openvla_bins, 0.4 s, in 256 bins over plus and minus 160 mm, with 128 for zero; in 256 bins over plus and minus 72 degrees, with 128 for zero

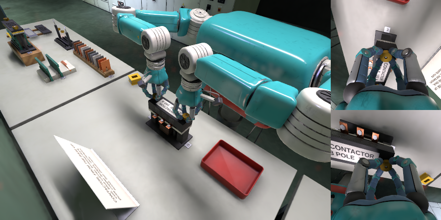R -36 -59 683, -3 71 71, -29 -68 67, 22, tips 0 -18 123, 18 0 123, 0 18 123, -17 0 123. L 72 19 611, -3 72 69, 23 68 -70, 22, tips 0 18 124, 18 0 123, 0 -18 123, -18 0 124. Base. Camera 588, 3 -71 -70

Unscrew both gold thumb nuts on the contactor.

128 129 128 127 150 150 60 128 125 128 131 128 128 128 130 128 125 128 128 129 128 128 126 179 177 63 128 132 128 132 128 128 128 125 128 124 128 128 128 128 128
